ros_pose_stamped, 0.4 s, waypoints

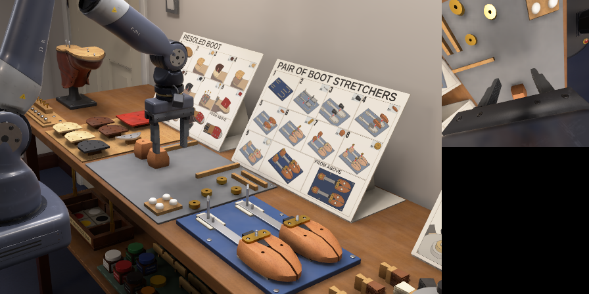R 462 -12 87, 0 0 -100, -100 5 0, 67. Base. Camera -248 -1079 577, 59 72 -36, 78 -63 2
pose: {position: {x: 0.4623, y: -0.0122, z: 0.0866}, orientation: {x: 0.688, y: -0.726, z: 0.001, w: 0.002}}
gripper: {position: 0.0673}
base: {forward: 0.0000, left: 0.0000, turn_left: 0.000}

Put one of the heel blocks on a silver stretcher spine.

pose: {position: {x: 0.4811, y: 0.0785, z: 0.0698}, orientation: {x: 0.688, y: -0.726, z: -0.001, w: -0.001}}
